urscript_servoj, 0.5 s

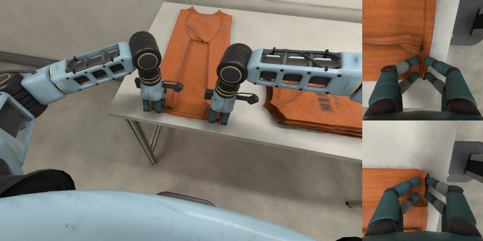R joints 94 25 -105 103 90 -76 -104, 424 -45 818, 0 0 -100, -100 -2 0, 10, tips 19 -13 131, 19 14 131, -19 13 131, -19 -14 131. L joints 59 46 -67 114 71 -98 63, 424 163 818, 0 0 -100, -100 -2 0, 11, tips 18 12 131, 19 -15 131, -19 -16 131, -19 13 131. Torso joints 612. Base. Head 12 60. Camera 118 14 1295, 48 10 -87, 20 -98 0
servoj([1.6393, 0.4364, -1.8313, 1.7984, 1.5742, -1.3334, -1.8111]) # right
rq_move(231) # right
set_thumb([0.019, -0.013, 0.131]) # right
set_index([0.019, 0.014, 0.131]) # right
set_middle([-0.019, 0.013, 0.131]) # right
set_ring([-0.019, -0.014, 0.131]) # right
servoj([1.0367, 0.8048, -1.1622, 1.9846, 1.2345, -1.7179, 1.1017]) # left
rq_move(230) # left
set_thumb([0.018, 0.012, 0.131]) # left
set_index([0.019, -0.015, 0.131]) # left
set_middle([-0.019, -0.016, 0.131]) # left
set_ring([-0.019, 0.013, 0.131]) # left
set_torso([0.612])
set_base([0.000, 0.000, 0.0000])
set_head([0.2024, 1.0514])

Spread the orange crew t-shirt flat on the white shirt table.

servoj([1.6313, 0.4285, -1.8304, 1.7686, 1.5798, -1.3341, -1.8336]) # right
rq_move(255) # right
set_thumb([0.019, -0.004, 0.131]) # right
set_index([0.019, 0.005, 0.131]) # right
set_middle([-0.019, 0.004, 0.131]) # right
set_ring([-0.019, -0.013, 0.131]) # right
servoj([1.0412, 0.7929, -1.1636, 1.9564, 1.2338, -1.7172, 1.0850]) # left
rq_move(255) # left
set_thumb([0.018, 0.002, 0.131]) # left
set_index([0.019, -0.007, 0.131]) # left
set_middle([-0.019, -0.008, 0.131]) # left
set_ring([-0.019, 0.004, 0.131]) # left
set_base([0.000, 0.000, 0.0001])
set_head([0.2007, 1.0506])
